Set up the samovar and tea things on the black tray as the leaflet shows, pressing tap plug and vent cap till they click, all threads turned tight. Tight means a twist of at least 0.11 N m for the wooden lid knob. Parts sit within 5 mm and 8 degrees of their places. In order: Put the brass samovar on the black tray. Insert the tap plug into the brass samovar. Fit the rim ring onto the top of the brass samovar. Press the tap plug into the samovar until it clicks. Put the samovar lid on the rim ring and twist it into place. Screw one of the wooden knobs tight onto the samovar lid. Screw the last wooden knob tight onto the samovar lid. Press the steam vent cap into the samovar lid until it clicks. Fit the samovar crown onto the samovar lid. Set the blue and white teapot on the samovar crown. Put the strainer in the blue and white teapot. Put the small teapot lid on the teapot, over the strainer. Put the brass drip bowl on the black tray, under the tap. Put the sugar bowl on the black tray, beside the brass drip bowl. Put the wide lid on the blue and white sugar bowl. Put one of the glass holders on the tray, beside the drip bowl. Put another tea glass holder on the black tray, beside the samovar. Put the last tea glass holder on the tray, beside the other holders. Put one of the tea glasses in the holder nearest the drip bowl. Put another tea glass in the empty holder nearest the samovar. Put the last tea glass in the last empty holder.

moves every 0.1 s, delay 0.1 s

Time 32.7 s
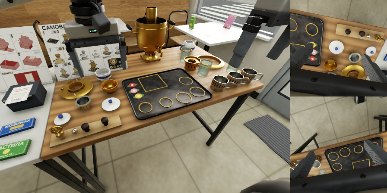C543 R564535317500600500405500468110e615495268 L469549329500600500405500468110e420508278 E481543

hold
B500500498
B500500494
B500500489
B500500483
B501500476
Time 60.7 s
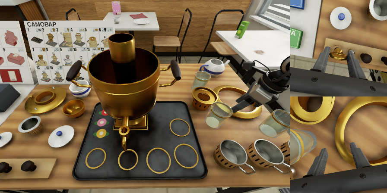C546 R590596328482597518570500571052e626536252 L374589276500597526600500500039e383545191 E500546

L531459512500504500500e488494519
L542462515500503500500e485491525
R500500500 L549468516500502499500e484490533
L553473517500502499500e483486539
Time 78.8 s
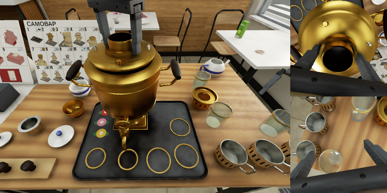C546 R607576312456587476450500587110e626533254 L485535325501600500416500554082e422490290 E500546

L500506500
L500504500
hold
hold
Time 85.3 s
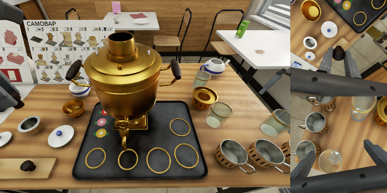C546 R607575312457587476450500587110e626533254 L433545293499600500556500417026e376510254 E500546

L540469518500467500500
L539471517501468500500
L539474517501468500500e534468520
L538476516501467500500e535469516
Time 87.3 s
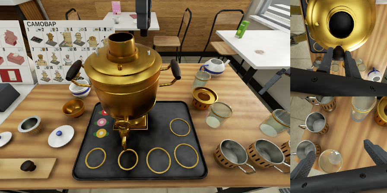C546 R607576312457587476450500587110e626533254 L500522324499600499516501599026e443474281 E500546

L504508504500489500500
hold
hold
hold
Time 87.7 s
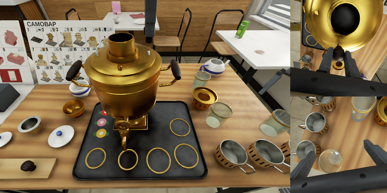C546 R607576312456587476450499587110e626533254 L502526326499600499497501600026e446475282 E500546

L500507499501500499500
L500515498
L499516498500500499500
L499513499
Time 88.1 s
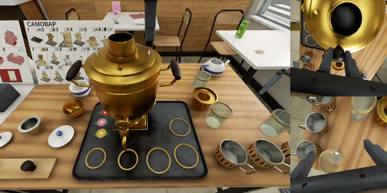C546 R607576312456587476450499587110e626533254 L502529326500600500497500600026e445475282 E500546

L500510500
L500507500500504500500
L500504500500525500500
L500501500500547500500
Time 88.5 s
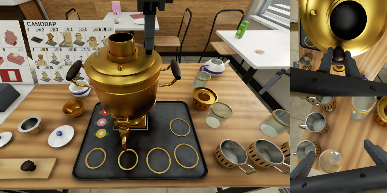C546 R607576312456587476450499587110e626533254 L502534325501600500500500600026e444476283 E500546

L500501500500558500500
L500501500501560500500
L500501500501561500500
L500501501501561500500
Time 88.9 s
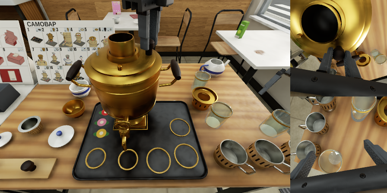C546 R607576312456587476450499587110e626533254 L502534325500600500569500573026e441481287 E500546

L500501501500561500500e496511507
L500501501500561500500
L500501501501561500500
L500501500501561500500
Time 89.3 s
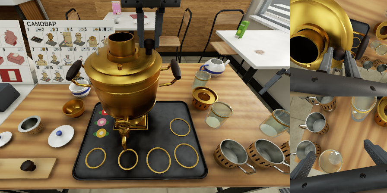C546 R607576312456587476450499587110e626533254 L502533325500600500600500493026e439485291 E500546

L500501500501561500500
L500501500500561501500
L500501501500561501500
L500502501501561501500e498508504
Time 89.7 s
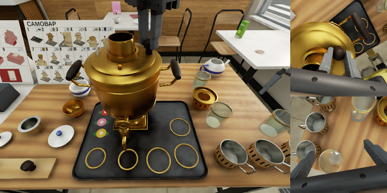C546 R607575312456587476450499587110e626533254 L502533325500600501557501418026e438491294 E500546

L500502500501560500500
L500502500501560500500
L500501500501561500500
L500501500501561500500
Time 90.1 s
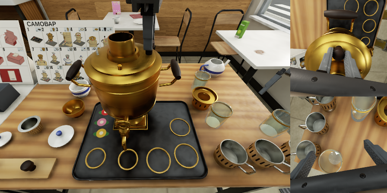C546 R607575312456587476450499587110e626533254 L502534325501600501473501404026e437495296 E500546

L500501500501561501500
L500502500501560501500e500500500
L500502500500560500500
L500502500500560500500e499502501
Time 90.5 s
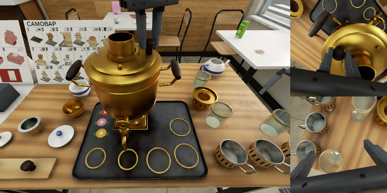C546 R607575312456587476450499587110e626533254 L502534325501600501408502460026e437498297 E500546

L500502500500561501500e500498499
L500502500500557501500
L500502500500536500500
hold
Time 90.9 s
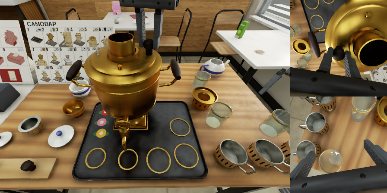C546 R607576312456587476450499587110e626533254 L502534326502600500410501544026e438498298 E500546

L500501500500502500500
hold
hold
L500501500500499501510
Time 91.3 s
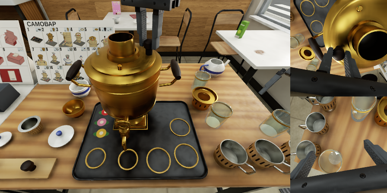C546 R607576312456587476450499587110e626533254 L502534325502600500416501555026e437499298 E500546

L500501500500499501509
hold
hold
L500500500500496500500
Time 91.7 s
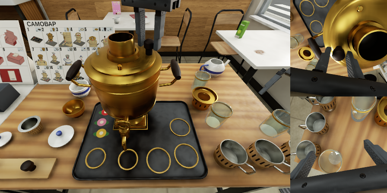C546 R607576312456587476450500587110e626533254 L502534325501600500416501554035e438498298 E500546

L500500500500476499500
L500500500500454499500e498491496
L499500500500442500500
L500500500500440500500
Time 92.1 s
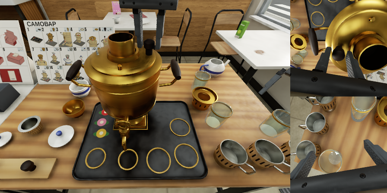C546 R607576312456587476450499587110e626533254 L502534325501600501401501512035e437497297 E500546

L500500500500440499500
L500500500500440499500e500488493
L500500500499440499500
L500500500499440500500
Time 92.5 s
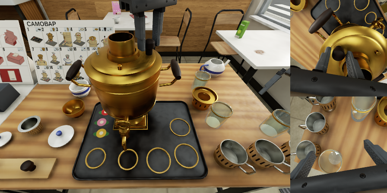C546 R607575312456587476450500587110e626533254 L502534325501600502427502431035e437492295 E500546

L500500500499440500500
L500500500500440500500e503487492
L500499500500440500500
L500499500500441500500
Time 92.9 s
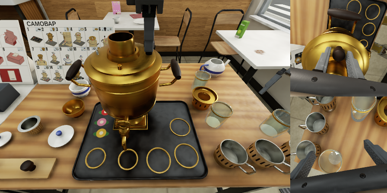C546 R607575312456587476450499587110e626533254 L502534325500600501507501400035e438488292 E500546

L500500500500441499500
L500500500500440499500e504487491
L500500500500440500500
L500500500500440500500
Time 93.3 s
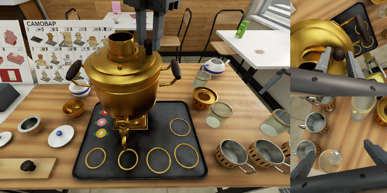C546 R607575312456587476450499587110e626533254 L502534325500600501581501441035e440483289 E500546

L500500500500440500500
L500500500500444500485e508488489
L500500500500465500500
L500500500500487500500
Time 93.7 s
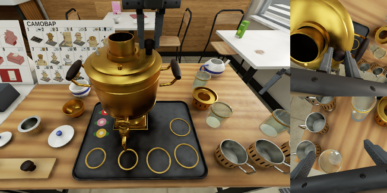C546 R607576312456587476450500587110e626533254 L502534326499600501598501519026e443478284 E500546

hold
L500500500500504500493
L500500500500524500500
L500500500500547500500
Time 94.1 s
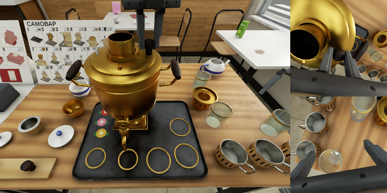C546 R607575312456587476450499587110e626533254 L502534326499600500598501518026e443477284 E500546

L500500500500558500500
L500500500500560500500e494510509
L500500500500560500500
L500500500500560500500
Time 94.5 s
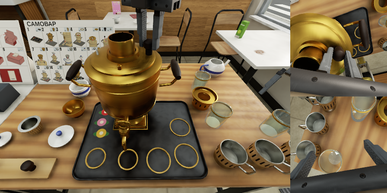C546 R607576312456587476450499587110e626534254 L502534325500600501579501439026e441482288 E500546

L499500501501560500500
L500500501501560500500
L500500500501559501500e498510506
L500500500501559501500
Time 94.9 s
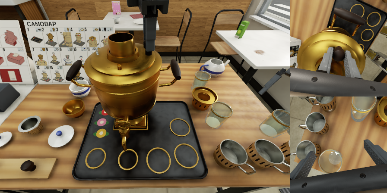C546 R607576312456587476450499587110e626533254 L502534326501600501504501400026e438487292 E500546

L500500500501560500500
L500500501500560500500
L500500501500560500500e499509505
L500500500501560500500
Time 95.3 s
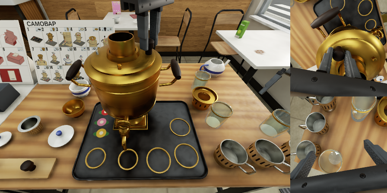C546 R607575312456587476450499587110e626533254 L502534326501600501426501433026e437492295 E500546

L500500500501560500500
L500501500500560500500
L501500500500560500500
L501500500500556500500e501506503
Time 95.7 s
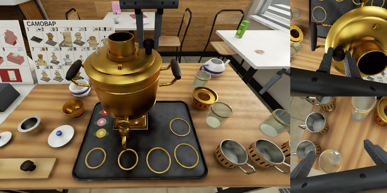C546 R607575312456587476450499587110e626533254 L502534326501600500401501515026e437496297 E500546

L500500500500536500500
hold
L500500500500502500500
hold
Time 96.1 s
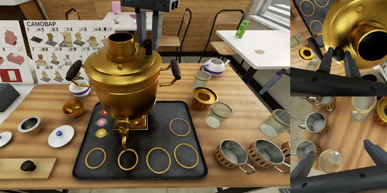C546 R607576312456587476450499587110e626533254 L502534326502600500416501554026e437498298 E500546

L500500500500500500510
L500500500500500500508
hold
hold
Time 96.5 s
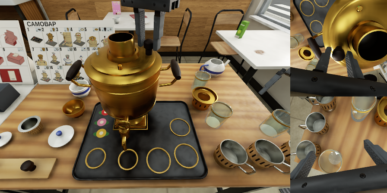C546 R607576312456587476450499587110e626533254 L502534326501600500416501554034e437498298 E500546

L500500500500496500500
L500500500500476500500
L500500500500454500500
L500500500500442500500
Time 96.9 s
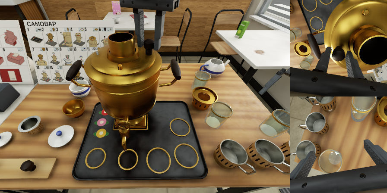C546 R607576312456587476450499587110e626533254 L502534326501600500406501533034e437498297 E500546

L500500500500440500500
L500500500500440499500e500488494
L500500500500440499500
L500500500500440500500
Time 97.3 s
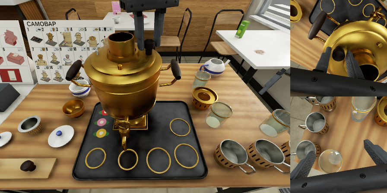C546 R607576312456587476450500587110e626533254 L502534326501600501414502449034e437494296 E500546

L500500500499440500500
L500500500500440499500e502488493
L500500500500440499500
L500499500500440500500
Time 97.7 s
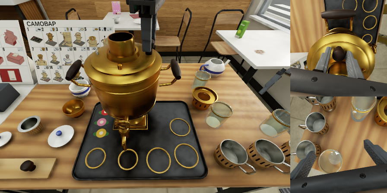C546 R607575312456587476450500587110e626533254 L502534326500600502485502401034e438489293 E500546

L500500500500440500500
L500500500500441499500e504487492
L500500500500441499500
L500500500500440500500
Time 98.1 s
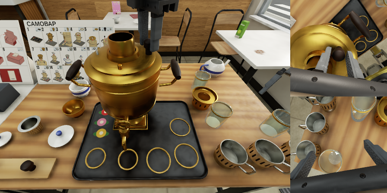C546 R607575312456587476450499587110e626533254 L502534326500600501566501425034e439484290 E500546

L500500500499444500486
L500499500500464500500
hold
L500500500500498500500
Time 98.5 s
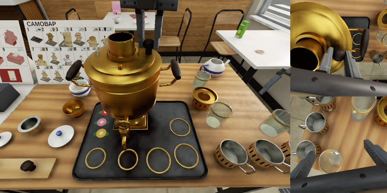C546 R607576312456587476450500587110e626533254 L502534326499600501598501480026e441481287 E500546

L500500500500504500493e500498499
L500500500500525500500e498502502
L500500500500547500500
L499500500500558500500
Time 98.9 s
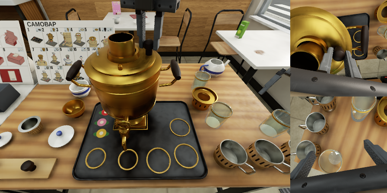C546 R607576312456587476450499587110e626533254 L502535326499600501590501457026e441481287 E500546

L500500500500559500500
L500500501500560500500
L500500501501560500500e497509506
L500500501501560500500
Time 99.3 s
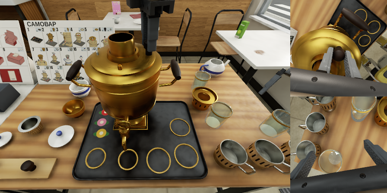C546 R607576312456587476450499587110e626533254 L502535326500600501525501403026e439487291 E500546

L500500500501560500500
L500500500500560500500
L500500500501560501500
L500500500501560500500
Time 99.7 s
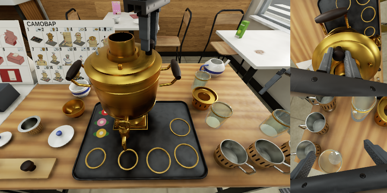C546 R607575312456587476450499587110e626533254 L502534326501600501442501419026e437491294 E500546

L500500500500560500500e499508504
L500500500500560500500
L501500500501560500500
L500500500501560500500
